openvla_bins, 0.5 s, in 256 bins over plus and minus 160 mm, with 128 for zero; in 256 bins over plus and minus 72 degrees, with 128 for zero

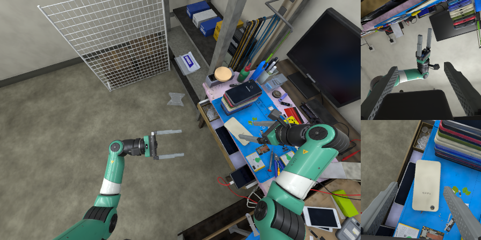R 287 42 569, -29 -2 96, 78 -58 23, 80. L -1 90 541, 100 -10 -1, -10 -99 9, 80. Base. Camera 663, 0 -36 -93

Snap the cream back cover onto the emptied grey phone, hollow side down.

done
